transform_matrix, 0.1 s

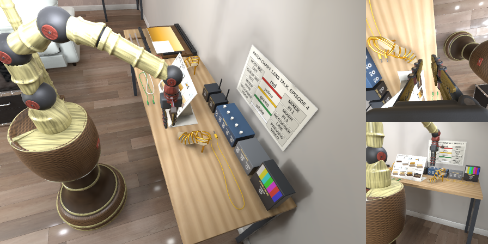R 614 -72 1093, -1 1 -100, -99 -13 1, 26. Base. Camera 562 -730 1854, 12 65 -75, 99 -8 8
matrix: 0.132 -0.991 -0.008 0.614 -0.991 -0.132 0.007 -0.072 -0.008 0.007 -1.000 1.093; gripper: 0.026
base: 0.000 0.000 0.000

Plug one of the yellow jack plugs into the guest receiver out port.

matrix: 0.132 -0.991 -0.007 0.612 -0.991 -0.132 0.008 -0.073 -0.009 0.006 -1.000 1.093
base: 0.003 0.001 0.000
